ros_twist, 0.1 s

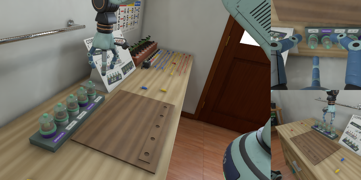R 612 -117 203, 4 -1 -100, 46 89 1, 70, tips 0 -43 147, 38 21 147, -37 22 147. Base. Camera 279 454 481, 26 -83 -49, -93 -35 11

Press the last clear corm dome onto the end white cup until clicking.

twist: {linear: {x: -0.044, y: 0.004, z: 0.017}, angular: {x: 0.00, y: 0.00, z: 0.00}}
gripper: {position: 0.070}
thumb: {thumb_x: 0.000, thumb_y: 0.000, thumb_z: 0.000}
index: {index_x: 0.000, index_y: 0.000, index_z: 0.000}
middle: {middle_x: 0.000, middle_y: 0.000, middle_z: 0.000}
cmd_vel: {linear: {x: 0.000, y: 0.000}, angular: {z: 0.00}}
